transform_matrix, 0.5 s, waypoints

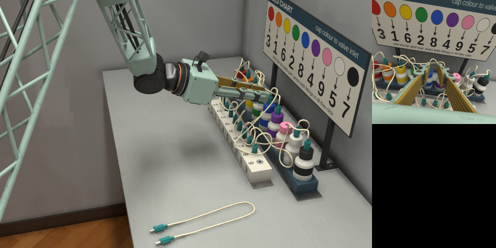R 609 -741 1028, 2 -95 -32, -100 -2 1, 27. Base. Camera -421 -276 1630, 82 -20 -54, -24 -97 -1
matrix: 0.014 -1.000 0.020 0.609 -0.320 -0.023 -0.947 -0.741 0.947 0.007 -0.320 1.028; gripper: 0.027
base: 0.000 0.000 0.000

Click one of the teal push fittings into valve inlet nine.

matrix: 0.064 -0.996 0.055 0.478 -0.770 -0.085 -0.632 -0.603 0.635 -0.002 -0.773 1.035
